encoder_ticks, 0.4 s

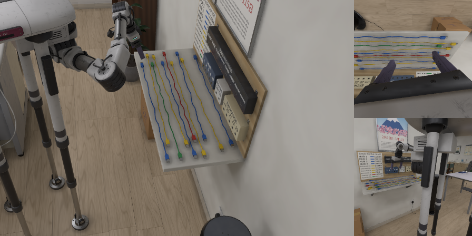R joints 89 98 -61 143 100 -95 65, 557 -89 1017, 31 -9 -95, 16 99 -5, 97. Torso joints 597. Base. Camera -211 -1331 1988, 47 55 -69, 81 -58 8
3056,3168,1357,3670,3189,966,2791,97,597,0,0,2048

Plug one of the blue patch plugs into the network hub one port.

3211,3059,1285,3662,3011,1015,2633,81,600,0,0,2048
